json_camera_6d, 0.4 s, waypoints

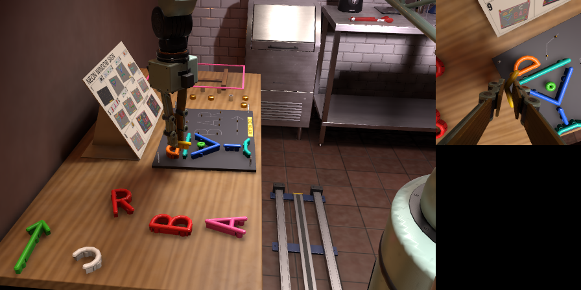R -125 -23 1265, -1 89 45, 60 -36 71, 18. Base. Camera 694, 2 -88 -48
{"arm": {"position": [-0.125, -0.023, 1.265], "rotation": [-0.798, -0.283, 0.532, 0.603, -0.356, 0.714], "gripper": 0.018}, "base": [0.000, 0.000, 0.000]}

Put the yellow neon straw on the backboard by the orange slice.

{"arm": {"position": [-0.153, -0.076, 1.365], "rotation": [-0.652, -0.374, 0.659, 0.758, -0.300, 0.579], "gripper": 0.009}, "base": [0.000, 0.000, 0.000]}
